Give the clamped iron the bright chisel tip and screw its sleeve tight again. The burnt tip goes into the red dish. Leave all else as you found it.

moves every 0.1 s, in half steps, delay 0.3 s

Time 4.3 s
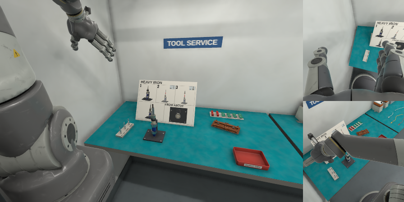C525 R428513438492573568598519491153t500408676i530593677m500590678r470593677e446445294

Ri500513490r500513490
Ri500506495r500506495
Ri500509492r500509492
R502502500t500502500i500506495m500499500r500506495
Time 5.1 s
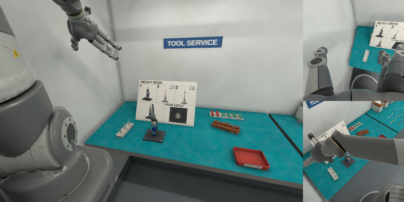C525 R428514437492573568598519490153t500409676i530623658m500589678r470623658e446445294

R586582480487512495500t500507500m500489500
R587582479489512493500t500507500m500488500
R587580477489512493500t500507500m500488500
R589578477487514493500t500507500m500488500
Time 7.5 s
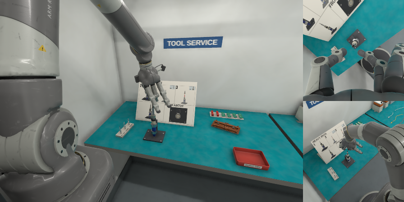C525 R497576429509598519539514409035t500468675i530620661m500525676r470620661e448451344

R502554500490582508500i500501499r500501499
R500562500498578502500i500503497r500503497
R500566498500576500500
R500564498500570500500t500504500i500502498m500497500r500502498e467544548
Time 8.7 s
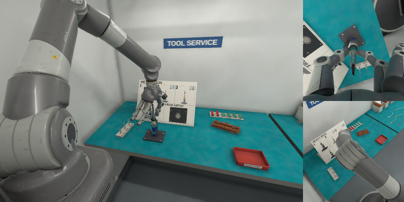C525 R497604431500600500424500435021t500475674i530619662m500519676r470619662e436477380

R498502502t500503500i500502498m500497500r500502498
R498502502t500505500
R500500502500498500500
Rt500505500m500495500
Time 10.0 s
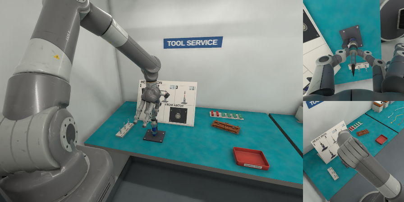C525 R497604432500600500451500413016t500479675i530618663m500518677r470618663e440475378

R500498500502392500500i500492505r500492505
R498498500500394500500i500492505r500492505
R498498502500394502500i500492504r500492504
R498498502500394502500
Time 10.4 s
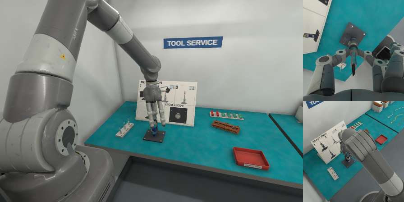C525 R497604432500600500532500405016t500479674i530608670m500518677r470608670e449471374

R498498500500394500500t500529486m500457475
R498498500502394500500i500496501r500496501
R498498500500394502500
R498498500500392502500
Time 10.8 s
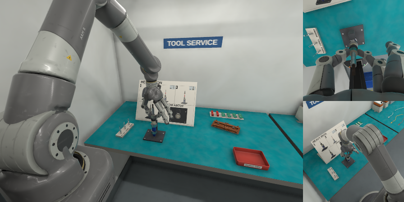C525 R497604432501600500595499469016t500479674i530598675m500518677r470598675e458468370

R498498500500394502500
R498498500500394502500
R498498500500394502500e539502482
R498498500500394500500
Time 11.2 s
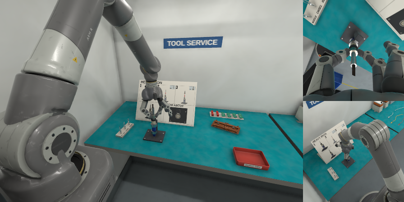C525 R497604432501600500587500549016t500479674i530594676m500518677r470594676e466467366

R498498500500394500500
R498498500500394502500
R498498500498394502500
R498498500498394500500
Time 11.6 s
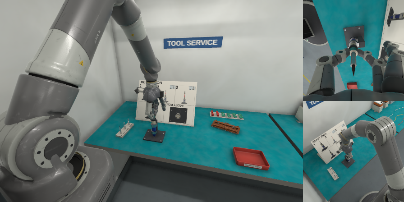C525 R497604432501600500523499597016t500479675i530594676m500518677r470594676e474468363

R498498500500394500500t500528487m500458476
R498498500500392500500
R498498500500392500500
R498498500500394500500
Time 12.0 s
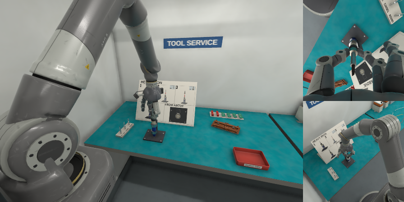C525 R497604432500600500452500588016t500479675i530594676m500518677r470594676e479469361

R498498500500394500500m500460477
R498498500498394500500
R498498500498394500500
R498498500500394500500t500527487m500461478
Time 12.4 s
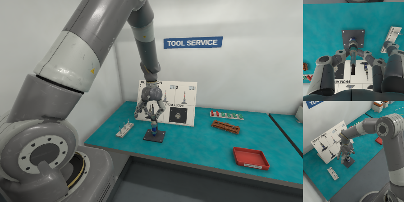C525 R497604432500600501403500524016t500479675i530594676m500518677r470594676e486470357

R500498500500396500500
R500498500500402500500t500522490m500468484e538518484
R500498500500436500500t500509497m500487495
R500498500502476500500t500499500m500501500
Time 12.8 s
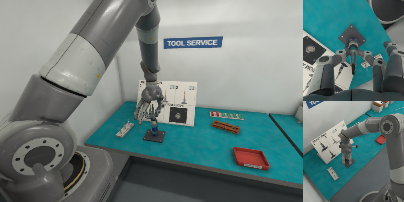C525 R497604432500600500417500445016t500479675i530594676m500518677r470594676e493473355

R498500500500494500500t500498500m500501500
R498500500t500497500m500502500
Rt500496500m500503500
Rt500495500i500513494m500506500r500513494
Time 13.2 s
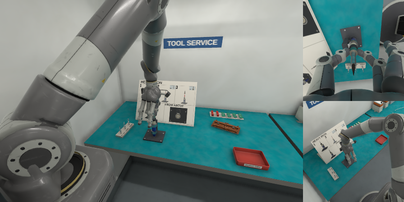C525 R497604432500600500453500412019t500478675i530594676m500520677r470594676e498475353

Ri500520489r500520489
R502500500500504500500i500517490r500517490
R502500500500536500500i500516489m500502501r500516489
R500500500500576500500i500512492r500512492
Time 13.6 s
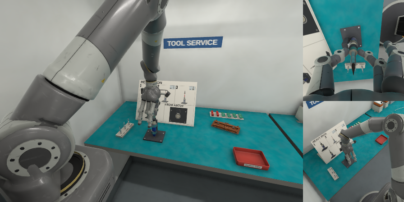C525 R497604432500600500453500412026t500474675i530597675m500523677r470597675e498475353

R498498500500598500500i500509493r500509493
R498500500500602500500i500505495r500505495
R500500500500604500500i500503497r500503497e475488509
R500500500500606500500
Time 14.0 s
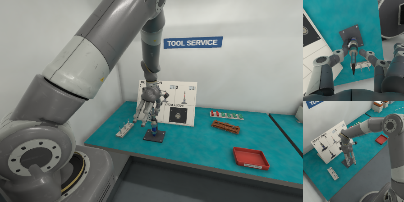C525 R497604432500600500430500429033t500471675i530619662m500527678r470619662e496474354

R500498500500606498500
R500498500500606498500
R500500498500606500500
R500500500500606500500
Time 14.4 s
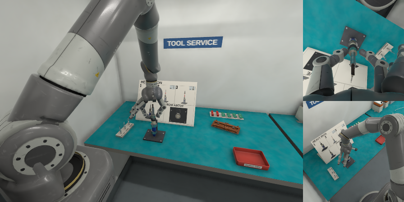C525 R497604432500600500400500502033t500471675i530624657m500527678r470624657e490472356

R500500500500606500500
R498500500500606500500
R500498500500606500500
R500498500500606500500
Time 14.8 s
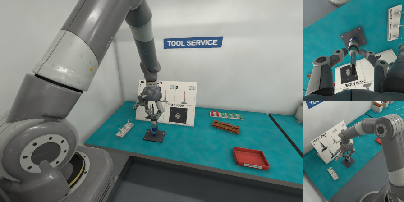C525 R497604432500600500434500575033t500471675i530624657m500527678r470624657e482469359

R500500500500606500500
R500500500500606500500e475498511
R500500500500606500500
R500500498500606500500
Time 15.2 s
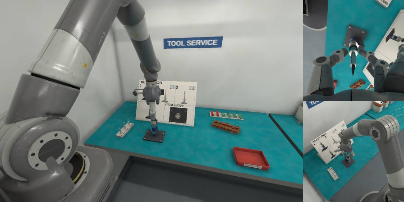C525 R497604432500600500521500598033t500471675i530624657m500527678r470624657e473468363

R498500500500606498500
R498500500500606498500
R500500500500606500500
R500500500500606500500
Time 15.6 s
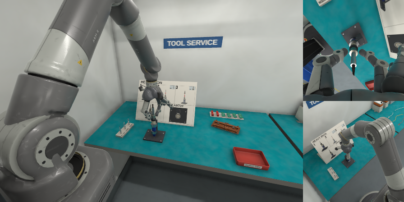C525 R497604432500600500580500559033t500471675i530624657m500527678r470624657e469468365

R500500500500604500500
R500500500500606500500
R500500500500606500500
R500500500500606498500
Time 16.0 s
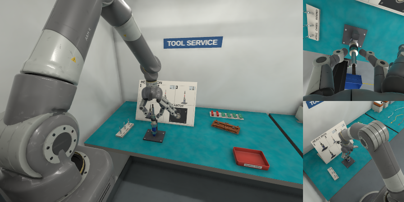C525 R497604432500600500596500471033t500471675i530624657m500527678r470624657e459468369

R500500500500606498500e468508515
R500500500500606500500
R500500500500606500500
R500500500500606500500
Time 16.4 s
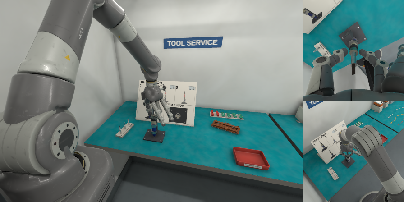C525 R497604432500600500543500410033t500471675i530624657m500527678r470624657e451470373

R498500500500606500500
R500500500498606500500m500499500
R500500500498578500500t500504501m500494500
R500500500500536500500
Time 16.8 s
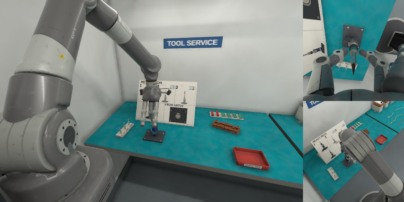C525 R497604432500600500462500407033t500471675i530624657m500527678r470624657e443473377

Rm500494500
Rt500505500m500495500
Rt500501499m500498499
Rt500516494i500497503m500477490r500497503
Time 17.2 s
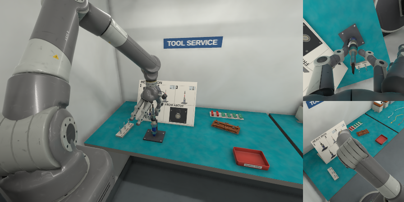C525 R496604432500600500424500434027t500473676i530624657m500523678r470624657e438475379

Rt500528487i500494505m500459477r500494505
R500500500500472500500t500532485i500493506m500455473r500493506
R500498500500428500500t500532485i500492506m500455473r500492506
R502498500500400500500t500531485i500492506r500492506
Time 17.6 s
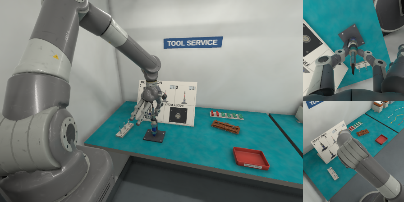C525 R497604432500600500425500434020t500476675i530623658m500519677r470623658e438475379

R502498500500392500500t500529486i500492506m500457475r500492506
R502498500502392500500t500528487i500492505m500458476r500492505
R500498500502394500500t500526487i500492505m500459477r500492505
R500498500500394500500t500526488i500492505m500460478r500492505
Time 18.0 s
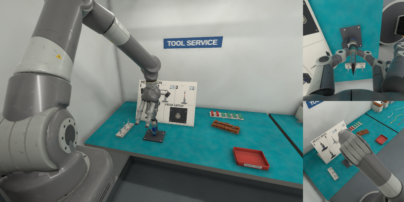C525 R497604432500600500462499407017t500478675i530615664m500518677r470615664e443473377

R500498502500394500500t500525489i500492505m500461479r500492505
R500498502502394500500i500492504r500492504
R500498502502392500500i500492504r500492504
R498498502500394500500
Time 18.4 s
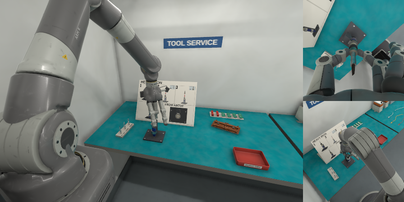C525 R497604431500600499543499410017t500479675i530606670m500518677r470606670e452470373

R498498502500394500500
R498498502500392502500t500524489i500498501m500462480r500498501
R498498500500392502500
R498498500500394502500
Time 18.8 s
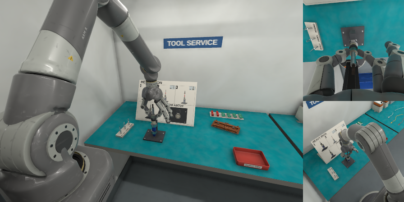C525 R497604432501600500598499481017t500479675i530596676m500518677r470596676e461468369

R498498500500394502500
R498498500500394502500
R498498500500394500500t500523489m500463480
R498498500500394500500
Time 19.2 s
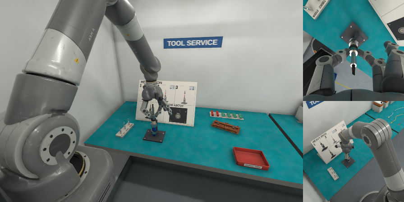C525 R497604432500600500580500560017t500479675i530595676m500518677r470595676e468467365

R498498500500394502500
R498498500500394502500
R498498500500394500500
R498498500498394500500
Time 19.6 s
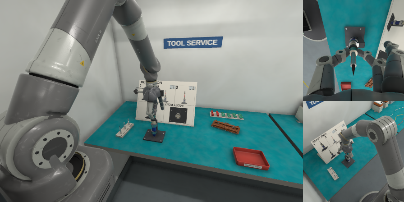C525 R497604432501600500520499598017t500479675i530595676m500518677r470595676e473467363

R498498500498394500500e538510486
R500498500500392500500
R500498498500392500500t500525488m500462479
R500498500500394500500
